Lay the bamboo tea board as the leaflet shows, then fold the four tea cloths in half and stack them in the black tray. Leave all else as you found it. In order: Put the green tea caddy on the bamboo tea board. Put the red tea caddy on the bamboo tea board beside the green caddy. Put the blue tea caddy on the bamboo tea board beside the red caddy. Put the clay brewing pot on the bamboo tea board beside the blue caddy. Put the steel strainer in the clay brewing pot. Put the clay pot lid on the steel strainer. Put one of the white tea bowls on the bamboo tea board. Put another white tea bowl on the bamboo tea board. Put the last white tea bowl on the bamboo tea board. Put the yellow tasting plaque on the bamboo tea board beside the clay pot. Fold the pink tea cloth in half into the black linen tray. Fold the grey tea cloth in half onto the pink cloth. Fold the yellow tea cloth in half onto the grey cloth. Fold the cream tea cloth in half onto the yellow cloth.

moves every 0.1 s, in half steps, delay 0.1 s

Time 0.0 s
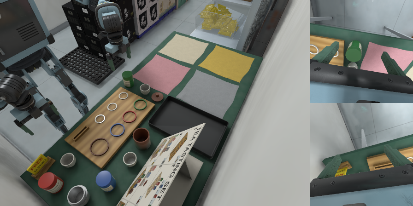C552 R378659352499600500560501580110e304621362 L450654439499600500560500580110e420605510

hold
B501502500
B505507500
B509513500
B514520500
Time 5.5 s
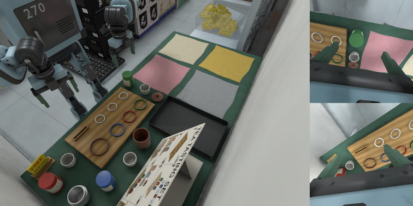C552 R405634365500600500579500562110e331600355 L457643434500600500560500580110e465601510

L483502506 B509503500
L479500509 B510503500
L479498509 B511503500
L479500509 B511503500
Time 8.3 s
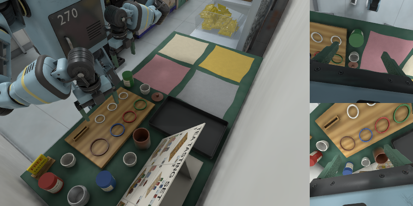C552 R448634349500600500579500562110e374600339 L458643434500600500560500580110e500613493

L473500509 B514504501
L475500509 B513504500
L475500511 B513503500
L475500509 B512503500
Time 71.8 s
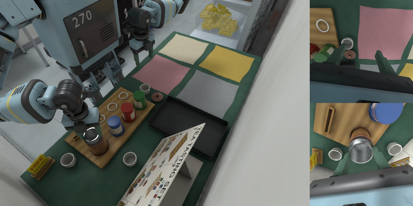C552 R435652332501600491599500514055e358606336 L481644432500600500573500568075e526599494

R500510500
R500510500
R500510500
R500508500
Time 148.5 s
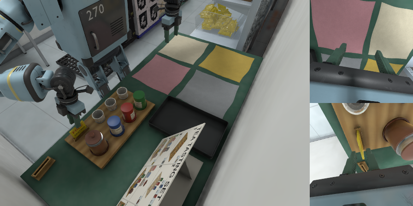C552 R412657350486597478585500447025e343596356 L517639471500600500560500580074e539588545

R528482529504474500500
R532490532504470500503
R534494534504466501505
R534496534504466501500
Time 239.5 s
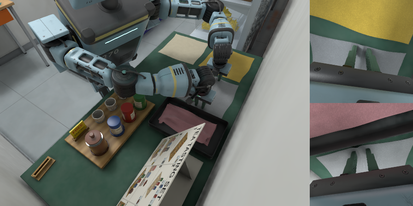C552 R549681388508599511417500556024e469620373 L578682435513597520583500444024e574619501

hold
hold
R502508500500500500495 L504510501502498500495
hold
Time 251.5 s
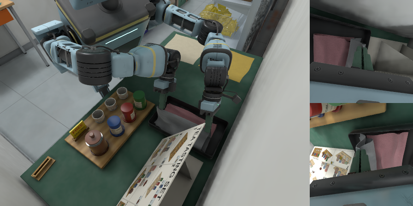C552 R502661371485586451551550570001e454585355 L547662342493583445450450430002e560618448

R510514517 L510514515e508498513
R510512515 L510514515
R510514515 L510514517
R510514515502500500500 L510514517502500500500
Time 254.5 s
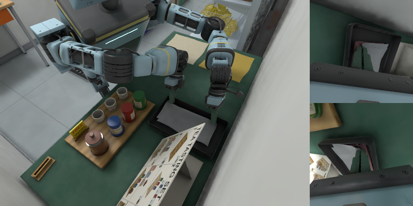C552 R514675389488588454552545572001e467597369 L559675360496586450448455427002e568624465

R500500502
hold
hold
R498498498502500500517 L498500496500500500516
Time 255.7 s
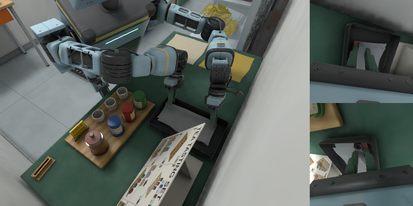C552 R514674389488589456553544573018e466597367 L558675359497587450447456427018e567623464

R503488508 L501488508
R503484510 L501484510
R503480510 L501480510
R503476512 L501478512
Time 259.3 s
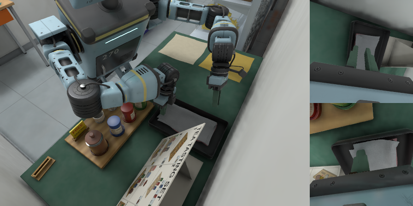C552 R503674372490598484554518582000e443608342 L559656369497587450447456427018e572613473

hold
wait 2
R500502500
hold
R500502500
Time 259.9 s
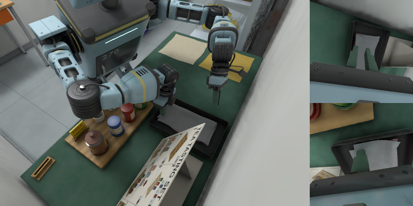C552 R503674372490598485554517582000e442608342 L559656369497587450447456427018e572613473

R500502500
hold
R500502500
R500502500
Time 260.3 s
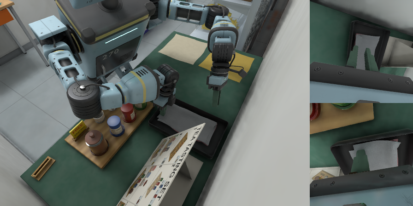C552 R503675372490598485554517582000e442608342 L559656369497587450447456427018e572613473

R500504500
hold
hold
R500502500
hold
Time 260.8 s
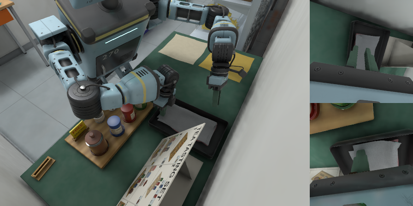C552 R503676372490598485554517582000e442609342 L559656369497587450447456427018e572613473

R500502496
R499502492
R499502490
R499502490
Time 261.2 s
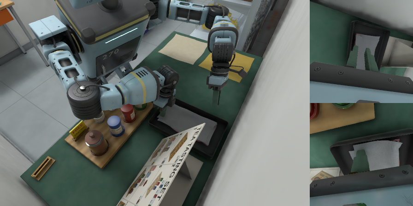C552 R503676371490598485554517582000e442609342 L559656370497587450447456427018e572613473

R499502490
hold
R500500496
hold
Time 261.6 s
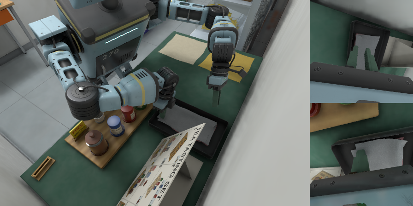C552 R502676370490598485554517582000e441609342 L559656369497587450447456427018e572613473

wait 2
R500502502
R499506504
R499510506
R501510506
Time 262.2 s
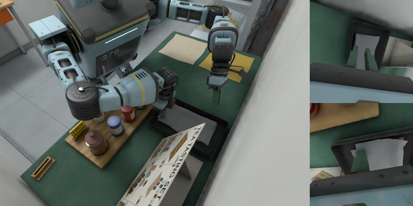C552 R502677370490598485554517582000e441609342 L559656370497587450447456427018e572613473

R500508504
R500506502
hold
R500504500
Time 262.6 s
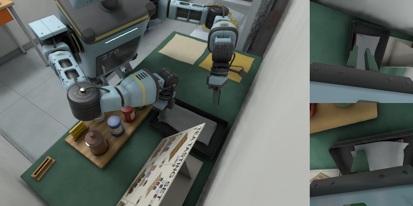C552 R502679371490598485554518582000e442610342 L559656370497587450447456427018e572613473

hold
hold
hold
R500502500
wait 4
R500504498
R500502496
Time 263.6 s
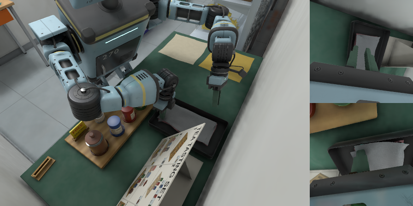C552 R502679371490598485554518582000e442611342 L559656370497587450447456427018e572613473

R499502492
R499502490
R499502490
R499502490
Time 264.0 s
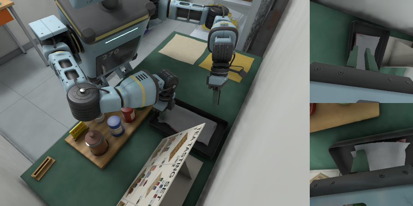C552 R502679369490598485554517582000e441611342 L559656370497587450447456427018e572613473

R499502490
R499502492 L500500500
R499502494
R500502496
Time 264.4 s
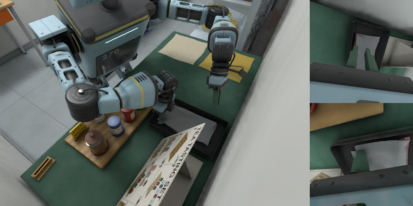C552 R502679368490598486554517582000e440611341 L559656370497587450447456427018e572613473

hold
hold
R500498500
R500494500
R500488500
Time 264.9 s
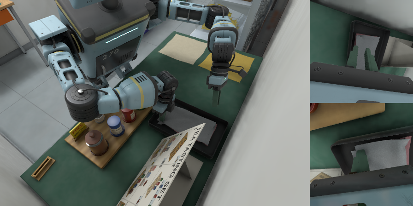C552 R502679367490598485554517582000e440611341 L559656370497587450447456427018e572613474

R502480500500498500510
R504468501500494498507
R509456505501490496514
R515446506501486494500
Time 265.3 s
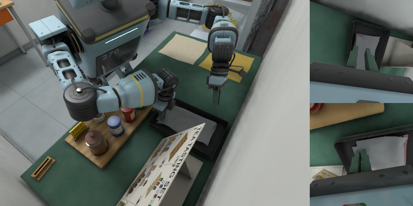C552 R502675367491599485552517583004e440609341 L559656370497587450447456427018e572613473

R517442508503482492519
R521436509505478489500
R521436509505476489508e498466500
R521442509503478490500
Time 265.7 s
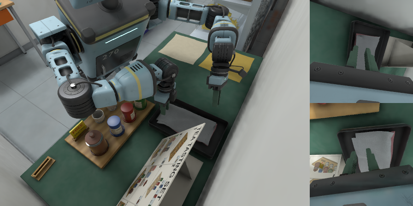C552 R506663369499599487542512590025e439603340 L559656370497587450447456427018e572613474

R517454510503482492503
R513468506503488496500
R508478503501492496500
R504488501
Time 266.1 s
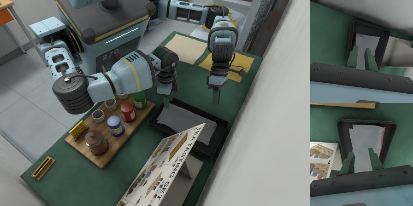C552 R510652371507599490530508595036e438598340 L559656370497587450447456427018e572613473

hold
hold
hold
B500500503
B500500512
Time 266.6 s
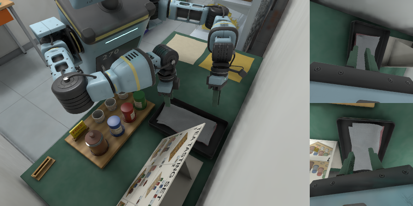C552 R510651371508599490529508595036e438598340 L559656370497587450447456427018e572613473

B500500525
B500500538
B500500549
B500500559
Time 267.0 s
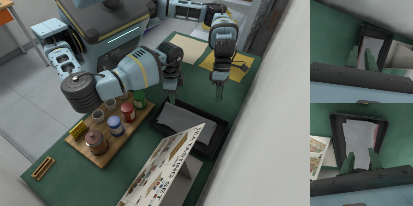C552 R516651376509599490522508597036e447598341 L565656378500587450452456424018e571613483

B500500566
B500500572
B500500576
B500500577
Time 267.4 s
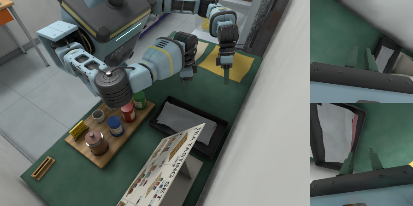C552 R532651394510599492503508600036e471598346 L580656405510587451468456416018e565613509

B500500576
B500500571
B500500565
B500500556
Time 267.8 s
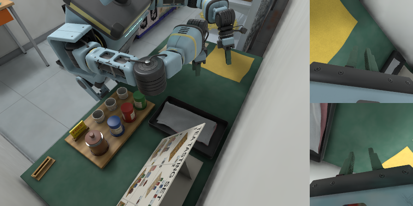C552 R546651419512599495481508598036e497598358 L589656440521586454488456411018e552613538

B500500547
B500500535
B500500521
B500500509
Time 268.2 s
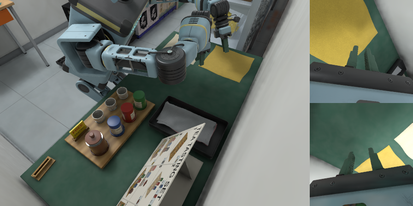C552 R551651435513599496467508594036e512598368 L592656463527586458500456410018e541613555

hold
hold
hold
hold
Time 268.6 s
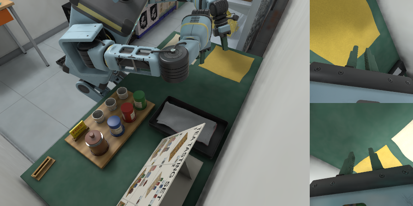C552 R552651437513599497466508594036e513598369 L592656465528587458502456410018e539613556

R504500501500498500500 L504500503502496502500
R508500503500496500500 L507500507502492502503
R515502506502494500500 L514500514504488503500
R521502507502490500500 L519502522509482505504
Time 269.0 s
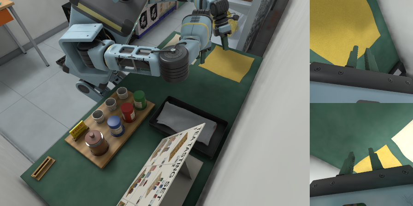C552 R553651437513599497464508593036e513598370 L592656466528587460505457410018e540613556

R526502511502486500500 L525500525511476507500
R532502512502484502500 L530502531513472506506
R538504515502482502500 L532502534513470508500
R545504519502478500500 L532502534515468508503
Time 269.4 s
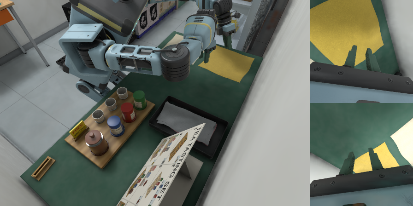C552 R558651439512599500455506589036e514599373 L597656471530591471521464409024e541611553

R545504521504476500500 L531500534515470508500
R547502518504476500500 L531500534515470508500
R546502516504478500500 L532500534513468508500
R547504518502478500500 L530500532513468508504
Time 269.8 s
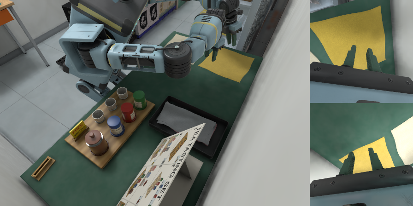C552 R568652443511599504441504581036e517601379 L604657479528595488544476413027e543608548

R547504518502476500500 L531500534515470508500
R545504519504478500500 L531500534515470508503
R540502517504480500500 L530500532515468508500
R536502514502482500500 L528500531513470506500
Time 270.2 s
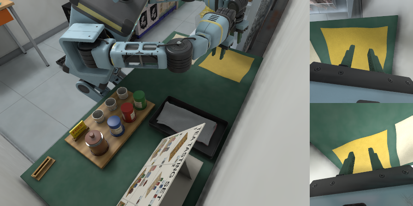C552 R578653447510599508428501570036e519603388 L611657486523597504564488424034e545607539

R530502510502486500500 L524500527511474507500
R523502509502490500500 L519500524511480505500
R515502508502492500500 L514498514508486503500
R511500505500494500500 L509498509504490501500
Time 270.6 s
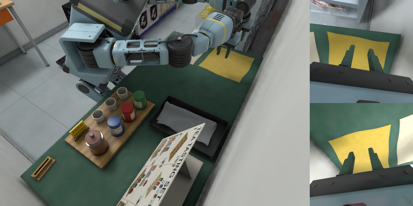C552 R584653450508599511421500561036e520604396 L616657492516597517578498437034e546605530

L503500506
L500500504
hold
hold
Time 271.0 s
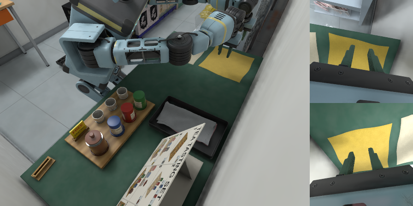C552 R586653450508599511419500559036e520604398 L617657494514597519581500441034e546605527

hold
hold
R500508498 L500508500
R500518498 L502516500
R500534496e499510492 L502530498
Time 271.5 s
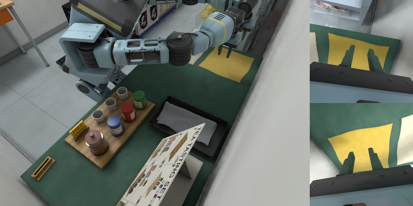C552 R586654450508599511419500559036e520604398 L617658494515597519581500441034e546605527

R500544496 L501540496e503512492
R499554494 L502550498
R499562494 L502552498502500500500
R499564494 L500556498
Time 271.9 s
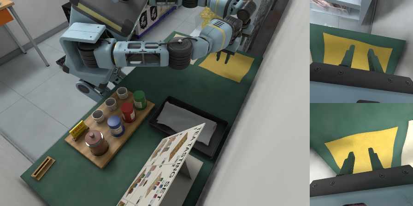C552 R585664449508599511419500559036e520608397 L618667493514597519581500441034e546608526

R501558496 L501550496
R500546496 L502540500
R498538498 L500532498
R500526498 L500520500
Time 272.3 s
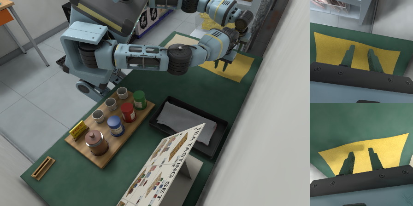C552 R585676448508599511419500559036e519615397 L618677493514597520581500441034e546614524

R500520500 L500516500
R500510502 L500510500
R500508500 L500508500
hold
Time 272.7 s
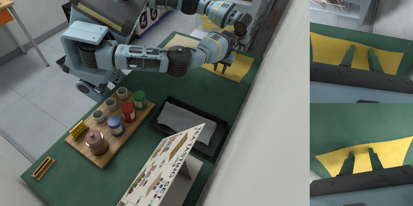C552 R585680448508599511419500559036e519617397 L618680493514597520581500441034e545616523

hold
hold
R500502500 L500500500
R500504500 L500504500
R500508502 L502508502
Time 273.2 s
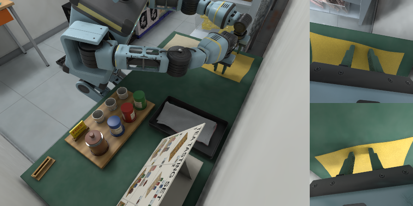C552 R585680448508599511419500559036e519618397 L618680493514597520581500441034e545616523

R502508502 L502510502
R502508502 L500508502
R500508500 L500508502
L502510502
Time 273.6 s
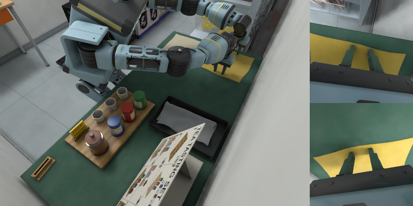C552 R585681448508599511419500559036e519618398 L618682493515597520581500441034e545617522

L502512504
hold
R502510502
hold
L502510502
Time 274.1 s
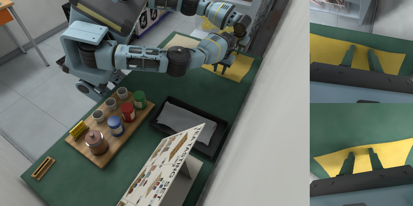C552 R585681448508599511419500559036e519618398 L618682493515597520581500441034e545617522

R502508500
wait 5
R502510500502500500495 L502510504500500500497
hold
R500508500
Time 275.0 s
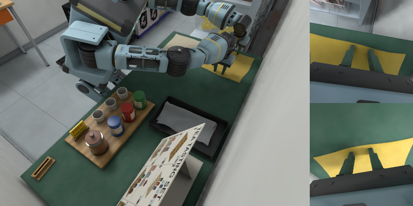C552 R586681448508599511419500559032e519619398 L618682493515597520581500441033e545617522

hold
R502510500500500500495 L502510502500500502495
hold
hold
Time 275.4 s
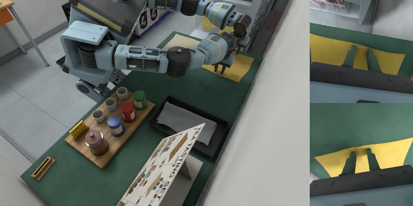C552 R586681448509599512419500559028e519619398 L618682493514597520581500441028e545617522

R502508500
R502508500500500500495 L500512502500500500495
hold
hold
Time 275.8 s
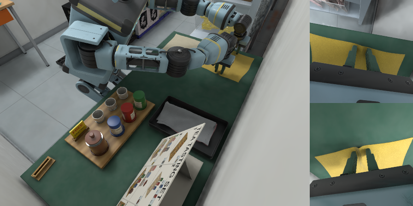C552 R586681448509599512419500559023e519619398 L618682493514597519581500441024e545617522

hold
R500510500500500500496 L500510502502500502496
hold
L500512502500500500500
